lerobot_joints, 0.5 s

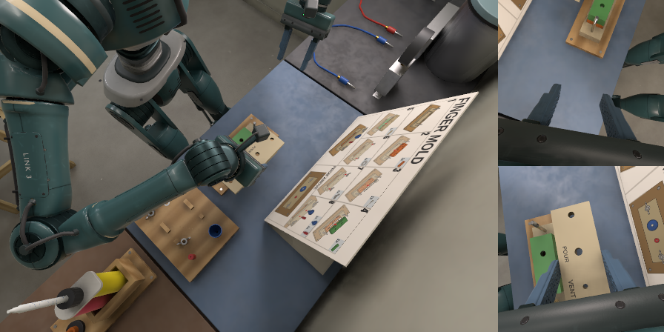R joints 37 57 -43 123 -101 75 -22, 395 -158 110, 14 48 -86, 96 -28 -1, 58. L joints 81 58 -87 120 -79 64 -37, 376 121 149, -5 -49 -87, -100 10 0, 56. Torso joints 452. Base. Camera 496 -355 672, -17 30 -94, 90 44 -2
{"right_j1.pos": 37.1, "right_j2.pos": 56.6, "right_j3.pos": -43.4, "right_j4.pos": 122.7, "right_j5.pos": -101.5, "right_j6.pos": 74.7, "right_j7.pos": -21.7, "right_grip.pos": 53, "left_j1.pos": 80.8, "left_j2.pos": 57.7, "left_j3.pos": -86.6, "left_j4.pos": 120.5, "left_j5.pos": -78.9, "left_j6.pos": 64.2, "left_j7.pos": -37.2, "left_grip.pos": 51, "t1.pos": 451.9, "forward.pos": 0.0, "left.pos": 0.0, "turn_left.pos": 0.0}

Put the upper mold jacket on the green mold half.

{"right_j1.pos": 38.0, "right_j2.pos": 53.5, "right_j3.pos": -44.9, "right_j4.pos": 121.5, "right_j5.pos": -103.7, "right_j6.pos": 75.1, "right_j7.pos": -20.5, "right_grip.pos": 43, "left_j1.pos": 80.8, "left_j2.pos": 57.8, "left_j3.pos": -86.6, "left_j4.pos": 120.5, "left_j5.pos": -78.9, "left_j6.pos": 64.1, "left_j7.pos": -37.3, "left_grip.pos": 51, "t1.pos": 452.0, "forward.pos": -0.1, "left.pos": 0.0, "turn_left.pos": 0.0}
